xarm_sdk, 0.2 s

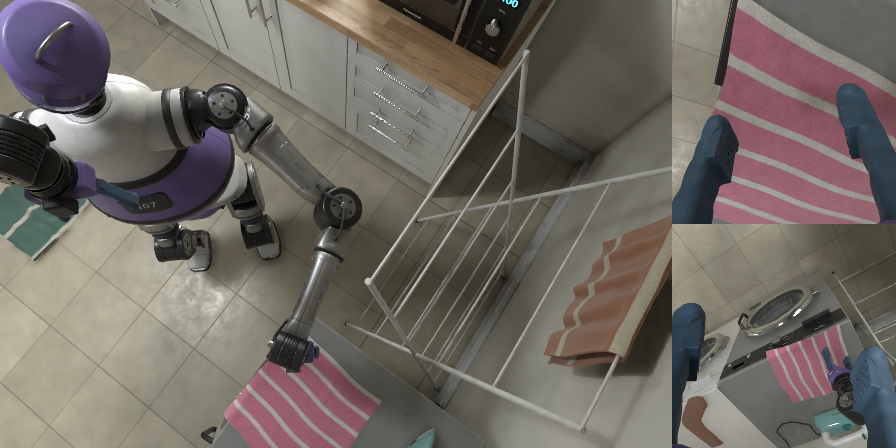R 303 57 1396, 0 0 -100, 0 100 0, 100. L 580 314 940, 0 0 -100, 18 98 0, 70. Camera 609 413 2104, -28 4 -96, 17 99 -1
right.set_servo_cartesian([303.1, 57.0, 1396.1, 179.9, 0.0, 180.0])
right.set_gripper_position(850)
left.set_servo_cartesian([580.1, 314.3, 940.3, 179.8, -0.2, 169.8])
left.set_gripper_position(595)

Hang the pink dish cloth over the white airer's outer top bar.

right.set_servo_cartesian([303.2, 56.9, 1396.1, 179.9, 0.0, 180.0])
left.set_servo_cartesian([579.9, 313.4, 906.3, 179.8, -0.1, 169.8])
